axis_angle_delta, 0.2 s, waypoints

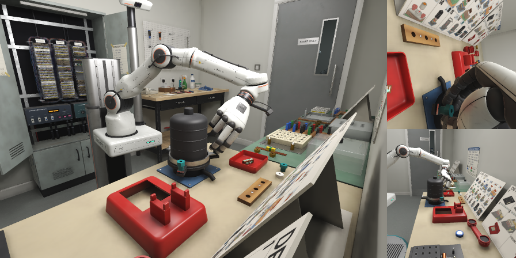R 635 154 86, -46 -35 -82, 61 -79 -1, 19, tips 21 47 176, 34 87 178, 9 87 177, -14 58 83, -31 58 75. Base. Camera 1123 -361 361, -74 61 -29, 63 77 1

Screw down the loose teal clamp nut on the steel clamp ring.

position: 0.0 -0.1 0.2; rotation: -0.01 0.01 1.00 10.0; gripper: 2.6; thumb: 0.0 -0.4 0.0; index: 0.0 0.3 0.0; middle: 0.0 0.3 0.0; ring: 0.0 0.0 0.1; little: 0.0 0.0 0.1
base: 0.0 0.0 0.0
